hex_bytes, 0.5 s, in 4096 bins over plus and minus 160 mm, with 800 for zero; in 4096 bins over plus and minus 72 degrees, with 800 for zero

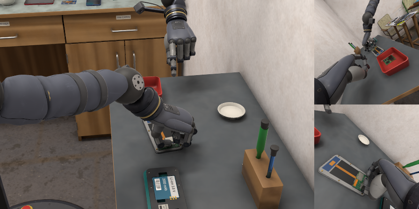R 38 607 734, 3 100 1, 96 -3 27, 5, tips 18 33 106, 18 61 108, 7 44 67, -10 42 59, -22 41 53. L 48 550 998, 4 94 -34, -10 34 93, 0, tips 32 -78 94, 29 -110 121, 5 -41 64, -10 -38 59, -22 -37 55. Base. Camera 1489, 0 56 83, 100 1 0

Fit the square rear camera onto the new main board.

8048017A9800800800F338008008008008008008008008188027F581B7FB7F380B800800800800800800FFF800800800800800800800800800800800800800800800800800800
